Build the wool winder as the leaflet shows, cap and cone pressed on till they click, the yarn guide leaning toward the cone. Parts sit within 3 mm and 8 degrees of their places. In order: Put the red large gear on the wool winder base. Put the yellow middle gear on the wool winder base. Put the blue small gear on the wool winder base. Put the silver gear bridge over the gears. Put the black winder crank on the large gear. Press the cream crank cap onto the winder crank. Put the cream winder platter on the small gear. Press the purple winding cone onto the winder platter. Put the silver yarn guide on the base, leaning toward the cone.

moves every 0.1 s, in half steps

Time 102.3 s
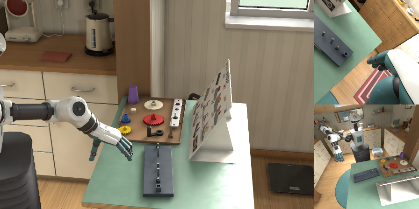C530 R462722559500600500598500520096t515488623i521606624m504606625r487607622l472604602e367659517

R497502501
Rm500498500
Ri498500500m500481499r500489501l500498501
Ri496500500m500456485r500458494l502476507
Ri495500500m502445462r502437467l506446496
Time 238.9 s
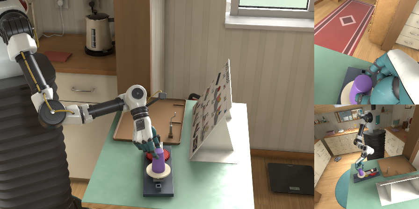C530 R501747598542590493484500401019t515524624i515570625m507545562r490543556l478542551e411717610

R507502497t500499500i500501500
Rt500498500i500503500
Rt500496500i500505500
R503504501t500488500i500513500m500499505r500499502l501498503
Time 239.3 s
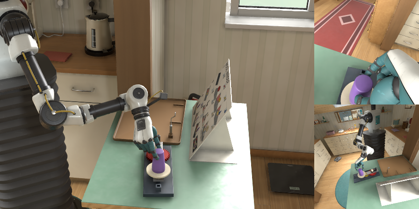C530 R501747598541591493484500401026t515519624i515574625m507545563r490542556l478542551e411717609

Ri500511500m500498507r500498506l500499503
Rt500494500i500505500m500499508r500500505l500498505
R508500499m500500506r500499503l500499503
R508492499m500500505r500500502
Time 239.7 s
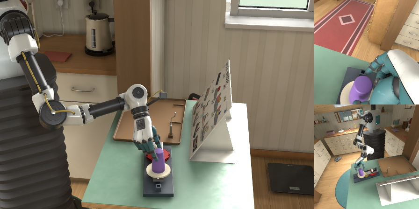C530 R501746598541591493484500401037t515511624i515582625m507544572r490541562l478540556e411717609

R508476503t500513500i500490500r500499504l501499504
R506460515i500488500
R507456540t500511500i500488500
R507470577t500502499i500495499
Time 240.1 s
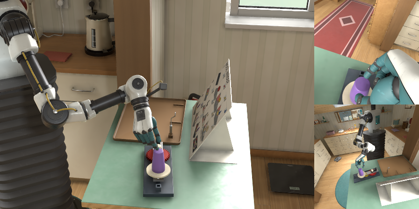C530 R501738603542591493484500401018t515523624i515570626m507543574r490540566l479539560e413716609

R507486605501498502500t501515497i502484496m500500498r500500498l500501498
R508496617t500501500i500497500m499500500r500500501l500501500
R508500619499498503500t501514497i502485496m500500499r500500499l500500499
R506504620t499495502i499506502m500500501r500500501l500500501
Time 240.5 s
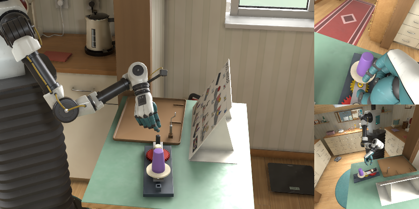C530 R501736627541591494485500401003t516533623i517558623m506543573r490540565l478539559e417725632

R508506617499498503500t499496501
R508510619501498502500
R508520617501498502500
R507532616501498502500
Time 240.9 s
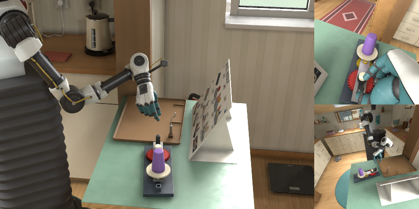C530 R501738650539592494485500401014t515527624i515567626m506543574r490540566l478539560e419727657

R508550607
R507570594
R506588575501498502500
R505596552
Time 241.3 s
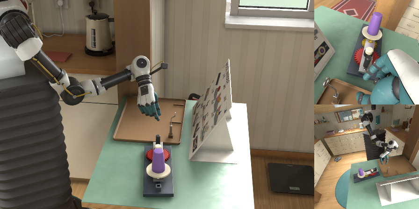C530 R502751667538592494486499401014t515527624i515567626m506543574r490540566l478539560e416726672

R507590529
R510574513
R514554503
R519532499
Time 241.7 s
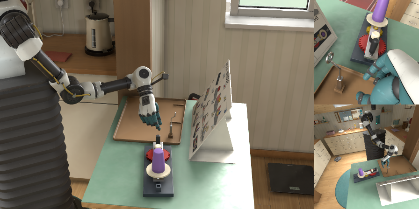C530 R503764670538592494486500401014t515527624i515567626m506543574r490540566l478539560e415726674

R519516499
R513508499
hold
R504506500500498500500
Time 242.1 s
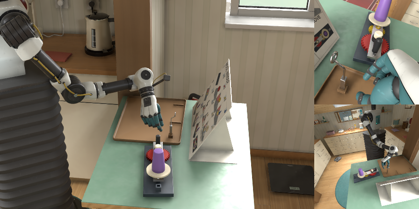C530 R504764670538592494486500401014t515527624i515567626m506543574r490540566l478539560e417725674

hold
R506506500
R511506500
R520508501500498500500
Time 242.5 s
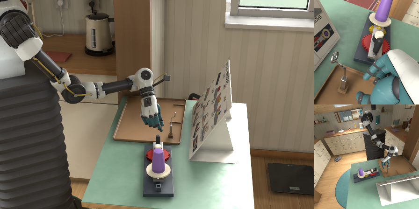C530 R505764670539592495487500401014t515527624i515567626m506543574r490540566l478539560e417725674

R530514499
R538518498500498500500
R540520499
R539520500500498500500t500505500i500495500
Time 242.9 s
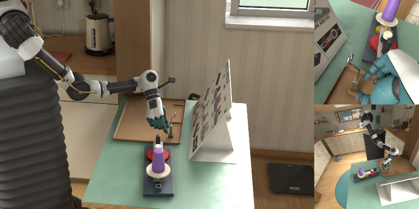C530 R511767669539592495488500401014t515527624i515567626m506543574r490540566l478539560e422722674

R532518498
R523514499t500505500i500494500
R515510500t500504500i500494500
Rt500503500i501494500
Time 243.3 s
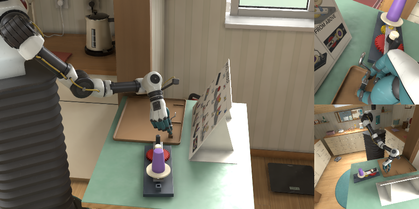C530 R514768669539592495488500401004t515533624i516559626m506543574r490540566l478539560e426719674

Rt500504500i501494500
Rt500504500i501494500
Rt500501500i500496500
Rt501508497i502490496m500500499r500500499l501500499
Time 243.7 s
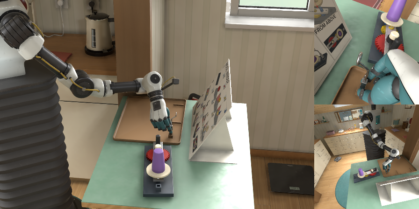C530 R514768669539592495488500401001t515534625i516556627m506543574r490540566l478539560e426719674

Rt502517493i503482491m500500497r500500497l501500497
Rt503525490i504477488
Ri504478489m500500497r500500497l501500497
Rm500500497r500500497l501500498
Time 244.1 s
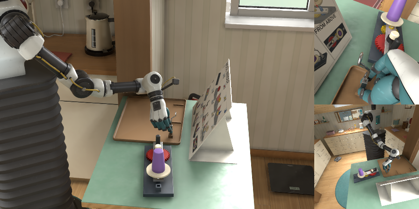C530 R514769669539592495488500401000t515535624i517554625m506544570r490540562l479539556e426719674

Rm500500497l501500498
R507504502m500500497r500500497l500500498
hold
R507504502m500500497r500501497l500500498
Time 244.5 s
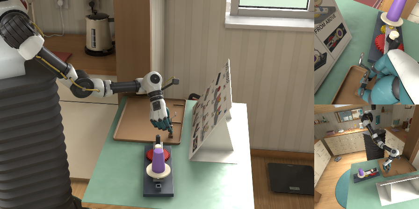C530 R514768669539592495488500401000t515535624i518554625m506544567r490540559l479540554e426719674

hold
Rt504523491m500500497r500501498l500501498
hold
R507500502
R505492502m500501499r500501499l500501499
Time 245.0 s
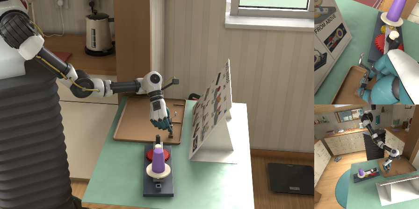C530 R514768669539592495488500401000t515536624i518554625m507544564r490541557l478540552e426719674

R504476500
R504456500
R506434500500498500500r499502499
R504416499
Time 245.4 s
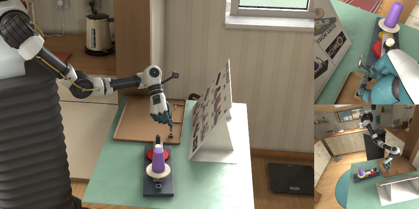C530 R514759669539592496489500401000t515536624i518554625m507545563r490542556l478541551e425719674

R503404497500494500500
R502396495500490500500
R499396492498482501500
R497392488498474501500
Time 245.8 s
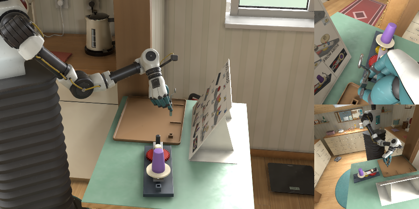C530 R513738669540592498495500400000t515536624i518554625m507545563r490543556l478541551e426719673

R493402483498464501500
R491422478500454500500
R489448477501448502500t505523491
R488474475500444500500
